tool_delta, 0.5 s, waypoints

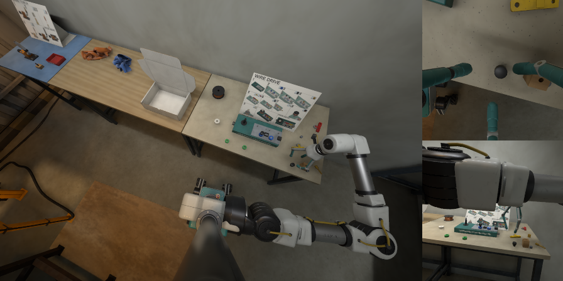R 511 846 199, 0 100 1, 82 0 -58, 61, tips 0 -37 199, 32 18 200, -32 19 200. Base. Camera 955, -1 93 36, 100 1 0

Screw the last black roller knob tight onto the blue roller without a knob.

R495523526500499480501t500499500i500500500m500500500 B500500500
